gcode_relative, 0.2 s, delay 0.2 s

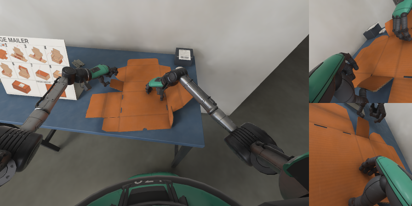R 545 -50 17, 2 0 -100, 65 76 1, 73, tips 15 2 125, 21 90 125, 4 90 125, -12 91 122, -28 92 108. L 649 183 57, 29 -34 -90, -57 69 -44, 31, tips 14 -16 107, 16 -79 109, 6 -44 75, -10 -41 66, -21 -39 59. Base. Head -5 50. Camera 100 -5 551, 59 -6 -81, -9 -100 1

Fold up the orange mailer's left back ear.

T1 G91 G1 X0.0 Y0.0 Z0.0 A0.0 B0.0 C0.0 S57.2
T1 M100 (thumb) 0.2 5.7 0.1
T1 M100 (index) 0.0 -4.3 0.0
T1 M100 (middle) 0.1 -1.6 -0.9
T2 G91 G1 X0.7 Y8.3 Z-28.2 A5.7 B5.1 C0.0 S30.1
T2 M100 (thumb) -3.3 1.3 -0.2
M100 (base) -0.1 -0.3 0.0
